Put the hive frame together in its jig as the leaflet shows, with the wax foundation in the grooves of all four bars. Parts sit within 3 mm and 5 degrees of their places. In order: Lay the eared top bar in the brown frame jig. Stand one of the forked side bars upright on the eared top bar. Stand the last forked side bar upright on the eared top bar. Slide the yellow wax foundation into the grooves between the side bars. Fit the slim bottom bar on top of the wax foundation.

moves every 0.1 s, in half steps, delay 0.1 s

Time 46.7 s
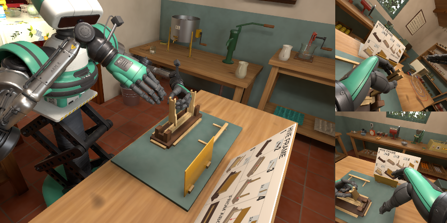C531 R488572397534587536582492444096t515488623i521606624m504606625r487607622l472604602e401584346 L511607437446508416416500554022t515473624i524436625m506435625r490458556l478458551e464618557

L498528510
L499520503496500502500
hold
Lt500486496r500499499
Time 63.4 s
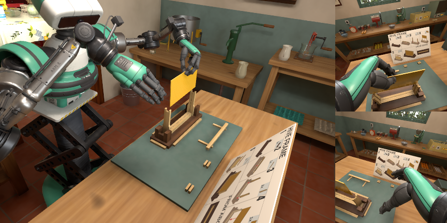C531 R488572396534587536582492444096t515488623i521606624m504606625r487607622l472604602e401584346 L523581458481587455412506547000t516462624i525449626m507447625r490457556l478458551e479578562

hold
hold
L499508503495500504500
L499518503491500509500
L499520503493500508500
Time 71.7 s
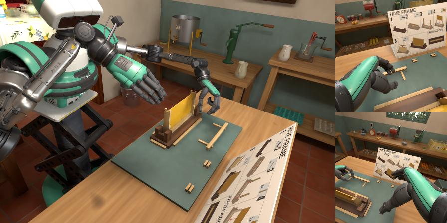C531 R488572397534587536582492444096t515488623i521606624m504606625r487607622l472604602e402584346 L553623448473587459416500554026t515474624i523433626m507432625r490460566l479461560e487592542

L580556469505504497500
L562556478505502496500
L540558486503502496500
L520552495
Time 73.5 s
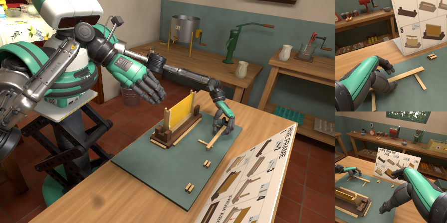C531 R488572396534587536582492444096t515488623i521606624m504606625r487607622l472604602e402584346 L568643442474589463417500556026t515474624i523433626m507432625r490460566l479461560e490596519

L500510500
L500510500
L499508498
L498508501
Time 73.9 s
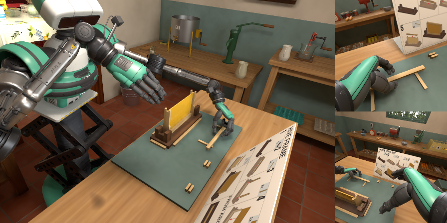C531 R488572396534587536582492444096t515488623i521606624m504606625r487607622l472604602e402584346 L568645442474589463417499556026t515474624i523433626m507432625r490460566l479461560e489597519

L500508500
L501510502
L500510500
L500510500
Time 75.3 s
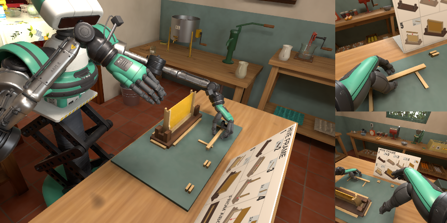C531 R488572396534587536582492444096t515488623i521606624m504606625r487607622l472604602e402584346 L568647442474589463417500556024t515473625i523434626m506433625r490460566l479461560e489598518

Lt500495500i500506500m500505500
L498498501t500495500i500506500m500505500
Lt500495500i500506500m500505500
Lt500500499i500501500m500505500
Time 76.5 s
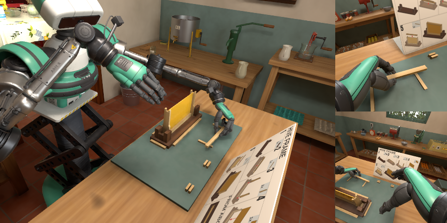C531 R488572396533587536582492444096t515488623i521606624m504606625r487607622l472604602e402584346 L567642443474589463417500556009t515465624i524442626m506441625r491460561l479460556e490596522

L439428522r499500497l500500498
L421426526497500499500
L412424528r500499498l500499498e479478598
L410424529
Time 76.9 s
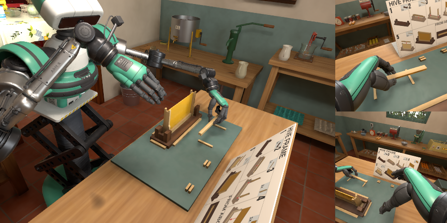C531 R488572397533587536582492444096t515488623i521606624m504606625r487607622l472604602e402584346 L554627447476589462417501556009t515465624i524442626m506441625r490460559l479460554e487594542

L412422528498500501500
L414424529m500507497r499499499l500499498
L418426527
L421432526500500500500
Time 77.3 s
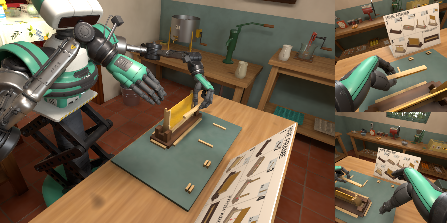C531 R488572396533587536582492444096t515488623i521606624m504606625r487607622l472604602e402584346 L536612453477589461416502555009t515465624i524442626m506441625r490459557l478459552e481588557

L433448522r500499499
L447468518
L467494511498502501500
L486514504
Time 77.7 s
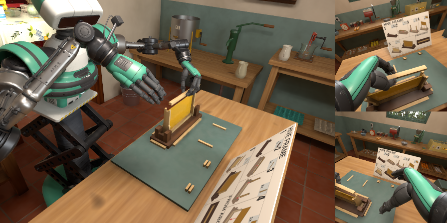C531 R488572397534587536582492444096t515488623i521606624m504606625r487607622l472604602e402584346 L523603457478589461416503555009t515465624i524442626m506441625r490458556l478458551e477586564

L498516501
hold
hold
hold
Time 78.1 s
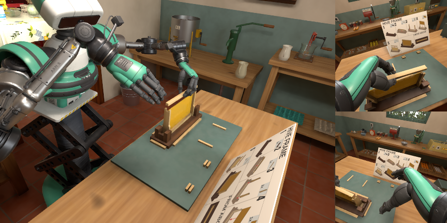C531 R488572396534587536582492444096t515488623i521606624m504606625r487607622l472604602e402584346 L523606458477589461417503555009t515465624i524442626m506441625r490458556l478458551e477586564

hold
L496506502502494504500
L495512504504490505500
L497516504504492503500e498494505
L499514503501496502500
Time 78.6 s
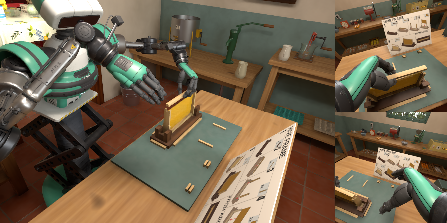C531 R488572397534587536582492444096t515488623i521606624m504606625r487607622l472604602e402584346 L522607458477589461414500552009t515465624i524442626m506441625r490458556l478458551e476586565

L498508501500498500500
hold
L500500500
hold
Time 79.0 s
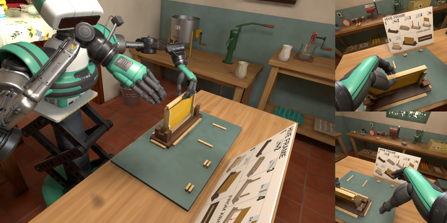C531 R488572397534587536582492444096t515488623i521606624m504606625r487607622l472604602e402585346 L522609458477589461414500550009t515465624i524442626m506441625r490458556l478458551e476586565

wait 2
L498500501501500502500
L498500501502500504500
L500502500502500504500
L501506502
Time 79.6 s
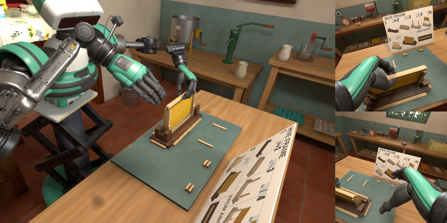C531 R488572397534587536582492444096t515488623i521606624m504606625r487607622l472604602e402585346 L522609458476589462414498550009t515465624i524442626m506441625r490458556l478458551e477586565

L501510502
L501510502
L500510500
L500508500
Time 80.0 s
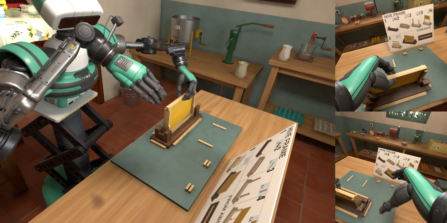C531 R488572397534587536582492444096t515488623i521606624m504606625r487607622l472604602e402585346 L522611459476589462414498550009t515465624i524442626m506441625r490458556l478458551e476586565

L500508500
L500510500
L498508501
L498504501
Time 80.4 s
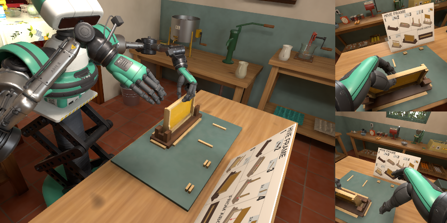C531 R488572396534587536582492444096t515488623i521606624m504606625r487607622l472604602e402585346 L522613458476589462414498550009t515465624i524442626m506441625r490458556l478458551e476587565

L500500500
hold
Lt503482494r500499499
hold
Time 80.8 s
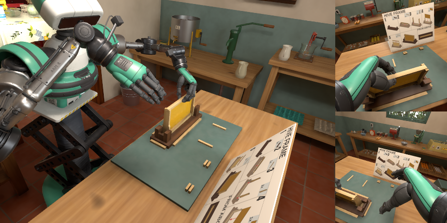C531 R488572396534587536582492444096t515488623i521606624m504606625r487607622l472604602e402585346 L522613458476589462414498550009t515465624i524442626m506441625r490457556l478458551e476587565

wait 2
L500498500t502487496i499508498m500506498
Lt501495499i500503499m500502499
Lt500501500i500499500m500499500
Lt500501500m500499500
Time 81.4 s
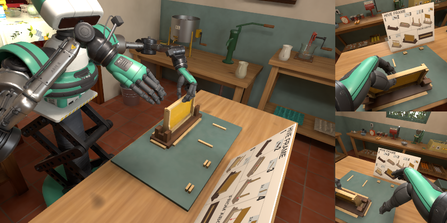C531 R488572396534587536582492444096t515488623i521606624m504606625r487607622l472604602e402585346 L522613458476589462414498550010t515466625i524442626m507440625r490457556l478458551e476587565

Lt500502500i499498500m500498500
Lt500502500i500498500m500498500
Lt500505500i500493500m500495500r500501502l500501501
Lt500506500i500492500m500494500
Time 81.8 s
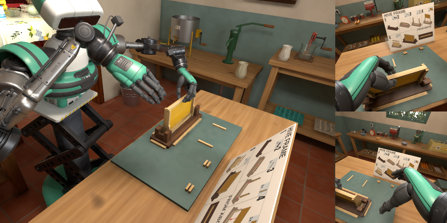C531 R488572396534587536582492444096t515488623i521606624m504606625r487607622l472604602e402585346 L522613458476589462414498550017t515470625i524438626m506437625r490457556l478458551e476587565

Li500494500r500501505l501502505
Lr500501504
Lt500499500i500502500m500501500r500501507
L500488500t500504500i500497500m500496500l501501503
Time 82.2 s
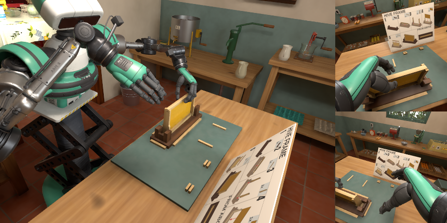C531 R488572397534587536582492444096t515488623i521606624m504606625r487607622l472604602e402585346 L522613458476589462414498550026t515474625i524433626m507433625r490459562l479461556e476587565

L500470500t500509500i500491500m500491500r500501504
L498454501t500515500i500485500m500485500r500500502l500500502
L497448504t501514500i500486500m500486500l500500502
L496452520
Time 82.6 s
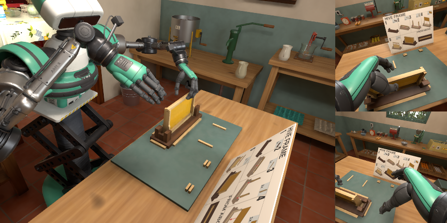C531 R488572396534587536582492444096t515488623i521606624m504606625r487607622l472604602e402585346 L522605459476589462414498550052t515487625i524420626m507419625r490460566l479461558e477585564

L491458542
L488464563i500499499
L485464576
L484466574
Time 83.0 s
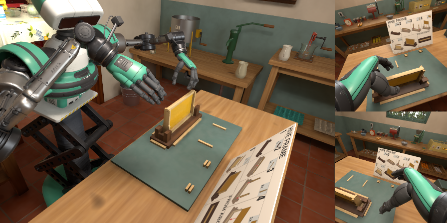C531 R488572397533587536582492444096t515488623i521606624m504606625r487607622l472604602e402585346 L520597470476589462413498550060t515491625i524416625m507415625r490459566l479461559e471581572

L486470564
L491476551
L494482538
L495488522
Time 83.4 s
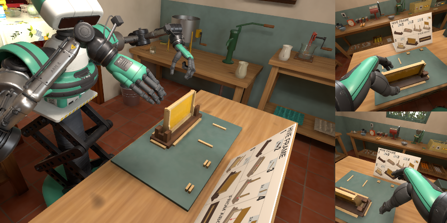C531 R488572396534587536582492444096t515488623i521606624m504606625r487607622l472604602e402585346 L518592481476589461413498550060t515491625i524416625m507415625r490459566l479461559e463578579

hold
L499498503
hold
hold
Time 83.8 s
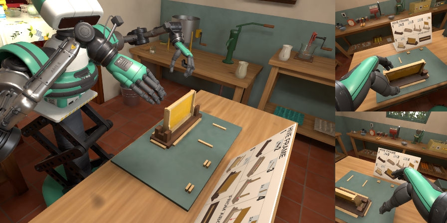C531 R488572396533587536582492444096t515488623i521606624m504606625r487607622l472604602e402585346 L518591483476589462414498550060t515491625i524416625m507415625r490459566l479461559e462577579

hold
hold
hold
hold
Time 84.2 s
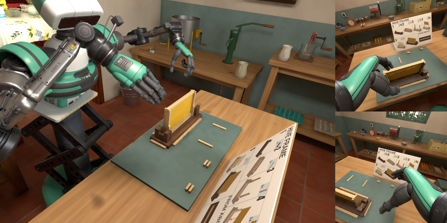C531 R488572397534587536582492444096t515488623i521606624m504606625r487607622l472604602e402585346 L518591483475589462414498550060t515491625i524416625m507415625r490459566l479461559e462577579

hold
hold
hold
hold
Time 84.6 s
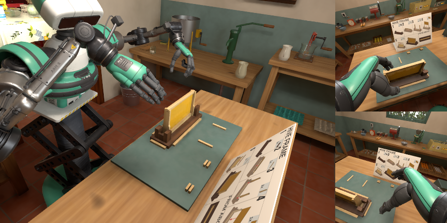C531 R488572397534587536582492444096t515488623i521606624m504606625r487607622l472604602e402585346 L518591483475589462414498550060t515491625i524416625m507415625r490459566l479461559e462577579

done
